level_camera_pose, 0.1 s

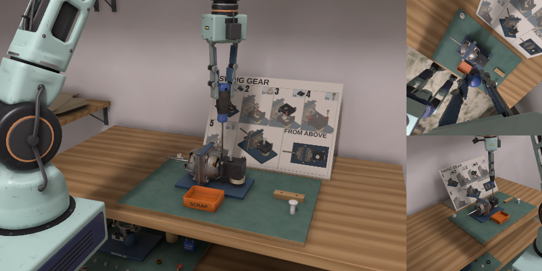R 49 232 992, -1 100 0, 87 1 49, 31. Base. Camera 533, 0 34 94, 100 0 0
R512558498499600500587501549031 B500500500

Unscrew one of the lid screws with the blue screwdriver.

R512558498499600501600501501001
